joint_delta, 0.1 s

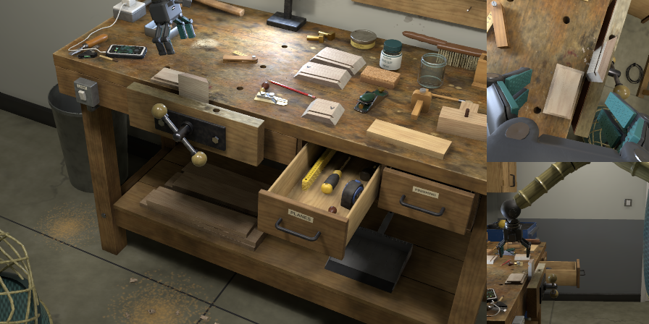R joints 123 -15 38 78 -53 -56 -69, 795 198 1021, 23 -22 -95, -68 -73 1, 112. Torso joints 720. Camera 413 -1722 2025, 24 77 -59, 96 -29 1

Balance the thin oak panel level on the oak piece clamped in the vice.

R470504504499463505524489 T501
